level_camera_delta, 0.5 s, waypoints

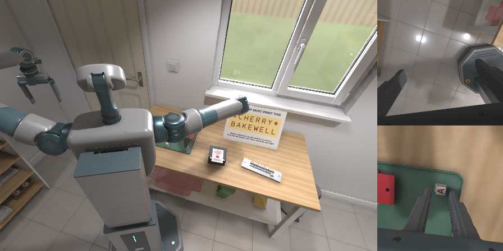R 27 1053 945, 0 100 0, -29 0 -96, 32. L -784 655 893, 0 100 0, 98 0 18, 128. Base. Camera 1112, 3 67 74, 100 -4 0

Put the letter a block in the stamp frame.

R500528500 L500500500500500500500 B500500500
